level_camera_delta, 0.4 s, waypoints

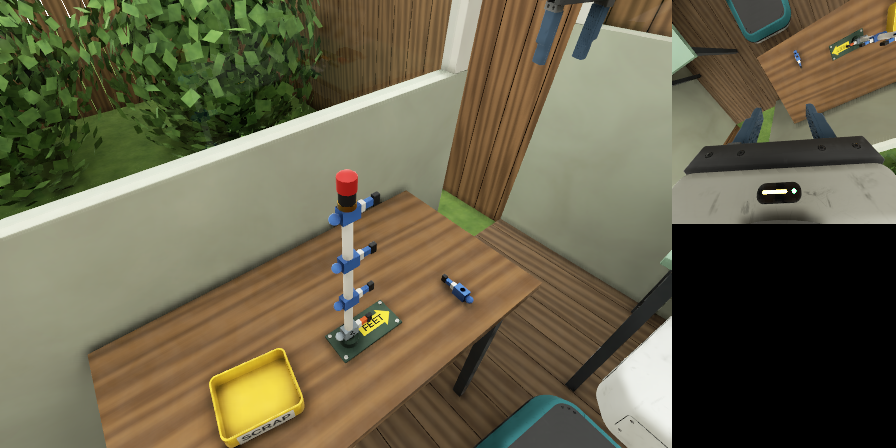R 350 192 594, 1 100 0, -97 1 -23, 62. Camera 751, -2 68 73, 100 3 0

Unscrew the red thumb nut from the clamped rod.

R394523441500562501497
